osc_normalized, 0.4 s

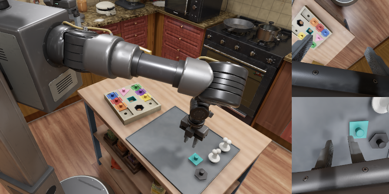R 268 -591 93, 0 0 -100, -33 -94 0, 32. L 315 15 490, 0 0 -100, 0 100 0, 110. Base. Camera -353 -615 832, 72 28 -64, 38 -92 2

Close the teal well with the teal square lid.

[-0.111, -0.208, -0.107, 0.002, 0.013, -0.096, 0.42, 0.000, 0.000, 0.000, 0.000, 0.000, 0.000, -1.00, 0.000, 0.000, 0.000]
